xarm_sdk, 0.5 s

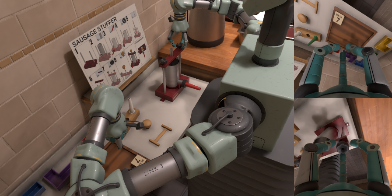R 483 -433 263, 1 1 -100, -86 -51 -1, 44, tips 0 -30 146, 26 15 146, -26 15 146. L 409 257 257, 13 -8 -99, -77 62 -15, 17, tips 0 17 146, 14 -9 146, -14 -8 146. Base. Camera 1 602 921, 43 -60 -68, -85 -51 -10
right.set_servo_cartesian([482.8, -432.8, 263.0, -179.5, 0.1, -59.2])
right.set_gripper_position(261)
right.move_thumb(0.0, -29.7, 145.9)
right.move_index(25.9, 15.2, 146.2)
right.move_middle(-25.9, 14.8, 146.5)
left.set_servo_cartesian([408.8, 256.9, 256.9, -171.6, 1.1, -128.7])
left.set_gripper_position(101)
left.move_thumb(0.0, 16.6, 146.5)
left.move_index(14.1, -8.5, 146.2)
left.move_middle(-14.0, -8.5, 146.4)
base.move(0.0, 0.0, 0.0)

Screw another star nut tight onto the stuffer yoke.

right.set_servo_cartesian([483.3, -432.8, 263.1, -179.6, 0.2, -59.0])
right.set_gripper_position(128)
right.move_thumb(0.0, -19.7, 145.9)
right.move_index(15.9, 9.2, 146.2)
right.move_middle(-15.9, 8.8, 146.5)
left.set_servo_cartesian([408.8, 257.0, 256.9, -171.6, 1.0, -128.7])
left.set_gripper_position(100)
left.move_thumb(0.0, 15.8, 146.5)
left.move_index(13.8, -8.2, 146.5)
left.move_middle(-13.7, -8.1, 146.7)
